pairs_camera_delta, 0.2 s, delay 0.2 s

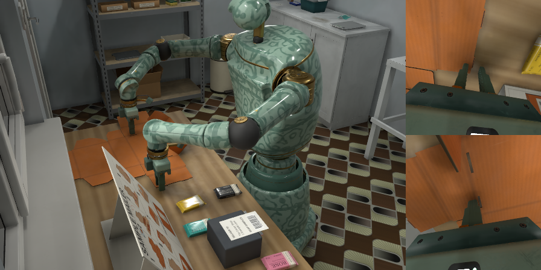R -299 -17 1625, 1 88 48, 39 44 -81, 0. L -145 169 1310, 0 86 51, 39 47 -79, 24. Base. Camera 827, -1 -86 -51

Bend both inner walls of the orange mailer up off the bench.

R: position x=+15 y=-21 z=+22 rotation rx=+0.0 ry=-1.6 rz=-0.9 | L: position x=+21 y=-29 z=+29 rotation rx=+2.2 ry=-1.5 rz=-0.2 grip=+53
